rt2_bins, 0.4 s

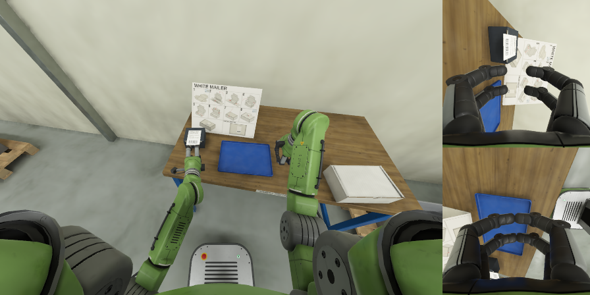R 492 -270 171, 21 -1 -98, -98 1 -21, 0, tips 18 -8 130, 18 5 130, -18 7 130, -18 -6 130. L 531 129 151, 94 8 -32, 32 3 95, 27, tips 18 21 131, 18 -21 131, -18 -21 131, -18 21 130. Base. Head 0 52. Camera 108 3 728, 62 0 -79, 0 -100 0

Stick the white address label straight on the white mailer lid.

0 128 128 128 128 128 128 255 128 128 128 128 128 128 128 128 128 128 128 128 128 128 128 128 128 128 202 128 128 128 128 128 128 128 128 128 128 128 128 130 145 128 128 128
